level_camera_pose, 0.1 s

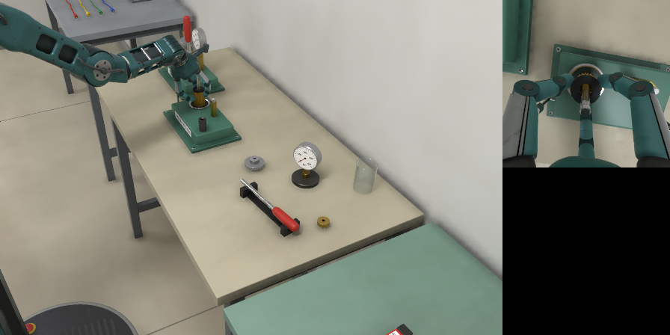R -173 797 1458, 29 93 22, 16 18 -97, 35, tips 0 -28 152, 23 13 152, -21 12 152. Base. Camera 896, 0 60 80, 100 0 0
R457699615529593522516518403035t500500500i500500500m500500500 B500500500

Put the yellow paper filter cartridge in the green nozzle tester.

R457699614529593522516518403037t500499500i501501500m498501500
